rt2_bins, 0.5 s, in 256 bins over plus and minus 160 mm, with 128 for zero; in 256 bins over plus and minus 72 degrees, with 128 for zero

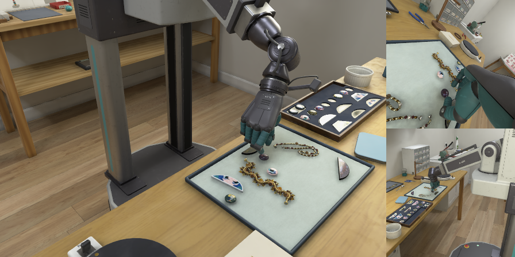R 540 -165 776, 1 -2 -100, 28 -96 3, 12, tips 18 26 104, 17 69 105, 6 36 87, -8 31 78, -18 32 70. Base. Camera 894 -716 1234, -62 57 -53, 67 74 0

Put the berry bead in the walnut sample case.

0 128 127 123 128 128 128 223 128 128 128 128 128 128 128 128 128 128 128 128 128 128 128 128 128 128
